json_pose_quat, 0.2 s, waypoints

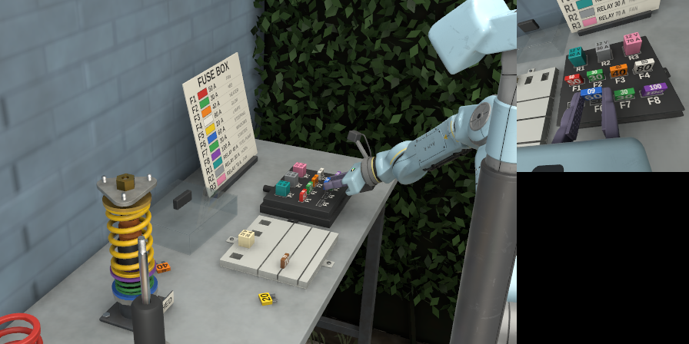R 737 -95 79, 67 61 -43, 67 -74 -1, 27. Base. Camera -517 670 819, 82 -37 -44, -40 -91 1
{"arm": {"position": [0.737, -0.095, 0.079], "rotation": [0.194, -0.789, -0.302, -0.498], "gripper": 0.027}, "base": [0.000, 0.000, 0.000]}

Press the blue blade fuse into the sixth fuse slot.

{"arm": {"position": [0.738, -0.095, 0.075], "gripper": 0.000}}
